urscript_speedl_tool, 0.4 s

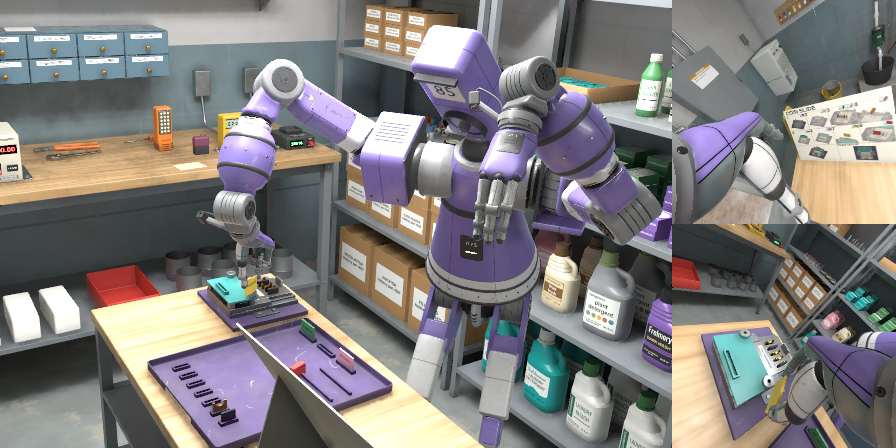R -164 719 1553, -3 100 -5, 42 6 91, 29, tips 15 17 124, 15 76 125, 6 45 63, -10 43 56. L 248 381 1057, 0 100 0, 39 0 92, 96, tips 15 12 123, 21 -106 124, 4 -106 125, -13 -107 122. Base. Camera 834, 1 35 94, 100 -4 0

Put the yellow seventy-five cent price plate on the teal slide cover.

speedl(in_tool([0.131, 0.035, -0.015, 0.04, -0.08, -1.34]), a=5) # right
rq_move(219) # right
set_thumb([0.000, 0.000, 0.000]) # right
set_index([0.000, 0.000, 0.000]) # right
set_middle([0.000, 0.000, 0.000]) # right
set_ring([0.000, 0.000, 0.000]) # right
speedl(in_tool([0.000, 0.000, 0.000, 0.00, 0.00, 0.00]), a=5) # left
rq_move(0) # left
set_thumb([0.000, 0.000, 0.000]) # left
set_index([0.000, 0.000, 0.000]) # left
set_middle([0.000, 0.000, 0.000]) # left
set_ring([0.000, 0.000, 0.000]) # left
set_base([0.000, 0.000, 0.000])
